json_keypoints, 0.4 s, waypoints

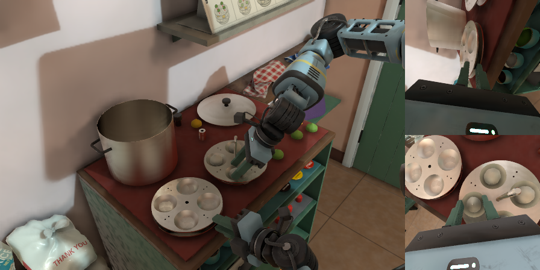R 459 -174 61, 54 16 -83, 27 -96 -1, 43. L 453 9 49, 84 -42 -33, -29 15 -94, 16. Base. Camera 304 495 699, 28 -75 -60, -95 -32 -4
{"right": {"points": [394.8, -192.8, 160.0, 451.0, -143.8, 60.9, 467.8, -204.3, 60.4]}, "left": {"points": [352.1, 59.5, 88.0, 448.2, 11.2, 31.8, 458.7, 6.0, 65.6]}, "base": [0.0, 0.0, 0.000]}

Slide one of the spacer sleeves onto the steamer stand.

{"right": {"points": [389.6, -195.2, 167.7, 445.8, -146.1, 68.6, 462.6, -206.6, 68.1]}, "left": {"points": [352.1, 59.4, 88.0, 448.2, 11.2, 31.8, 458.7, 6.0, 65.5]}}
